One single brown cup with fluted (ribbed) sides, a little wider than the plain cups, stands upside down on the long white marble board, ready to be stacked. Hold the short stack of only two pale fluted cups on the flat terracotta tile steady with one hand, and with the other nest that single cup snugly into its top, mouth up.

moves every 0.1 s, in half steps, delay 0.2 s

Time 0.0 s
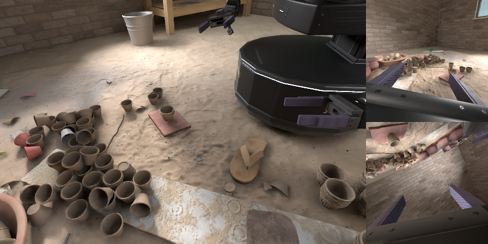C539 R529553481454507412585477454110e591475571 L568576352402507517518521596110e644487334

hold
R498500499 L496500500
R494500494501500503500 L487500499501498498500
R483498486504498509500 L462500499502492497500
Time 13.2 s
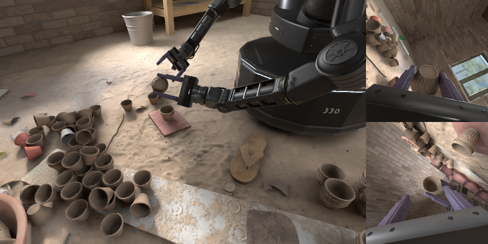C539 R478585440465501406563574478084e559527528 L470583415408485535531418548056e586543347

L519476548520518514500
L514482531513512510500
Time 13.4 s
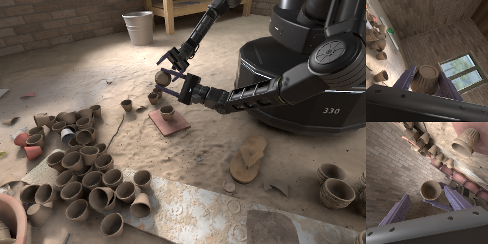C539 R478585440465501406563574478084e559527528 L473580421412476541540417538056e583543348

L507490516506506506500
hold
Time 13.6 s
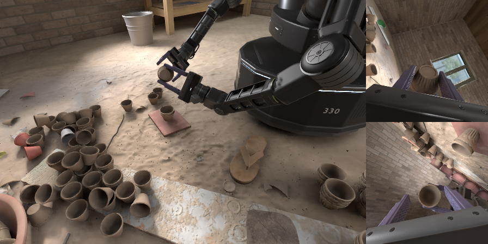C539 R478585440465501406563574478084e559527528 L475578426416469544546416529056e580544351

hold
hold
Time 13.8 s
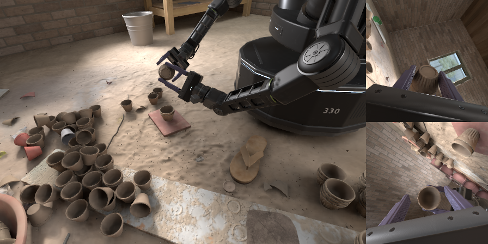C539 R478585440465501406563574478084e559527528 L476577427417467545548416527056e579545352

R500498496
R500496491
R502492480499500502500
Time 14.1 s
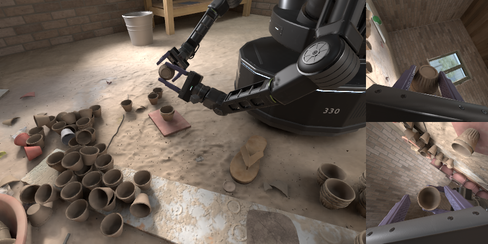C539 R478585440465501406563574478084e559527528 L476577427417467545548416527056e579545352

R501488470
R501488466
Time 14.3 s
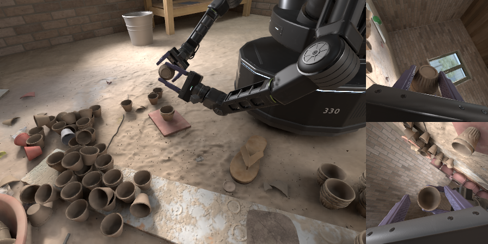C539 R477584439465501406563574477084e559527528 L476577427417467545548416527056e579545352

R502488469499500502478
R501490478
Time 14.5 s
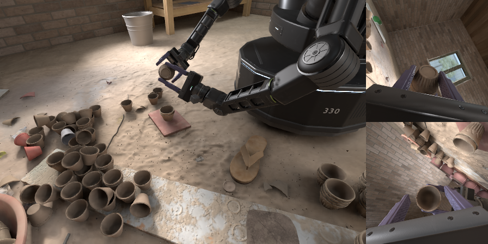C539 R477583435465501406563575477084e558527527 L476577427417467545548416527056e579545352

R501494487500500500500
R500496496
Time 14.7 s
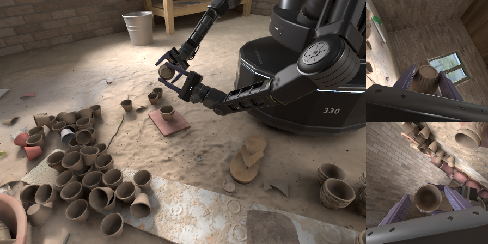C539 R478582432466500406562575477084e558526526 L476577427417467545548416527056e579545352

hold
hold
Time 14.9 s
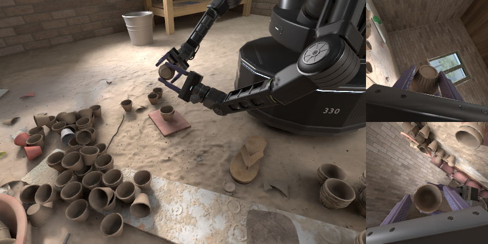C539 R477582431466500406562575477075e557526525 L476577427417467545548416527056e579545352

hold
L502498501
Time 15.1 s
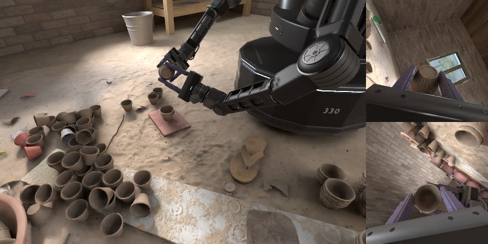C539 R478582431466500406563575477065e557526525 L476577427417467545548416527056e579545352

hold
hold
L502498501500500500514
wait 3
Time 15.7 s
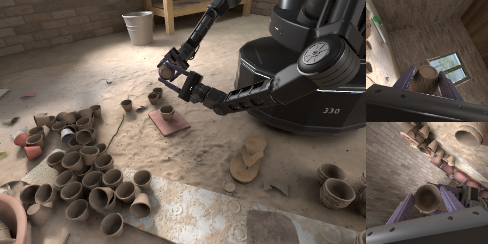C539 R478582431466500406563575477065e557526525 L476577427417467545548416527056e579545352

hold
hold
